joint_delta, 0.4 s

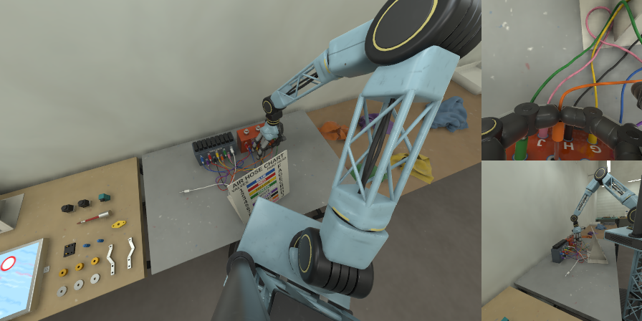R joints -10 40 27 115 -30 44 -80, 517 268 89, -14 -16 -98, -75 67 0, 0, tips 0 -15 158, 30 95 176, 0 8 160, -30 96 175. Torso joints 585. Camera -2 228 866, 42 19 -89, 40 -92 0

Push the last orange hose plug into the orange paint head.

R513469497558450360499501t500506497i500500500m500490495r500498501
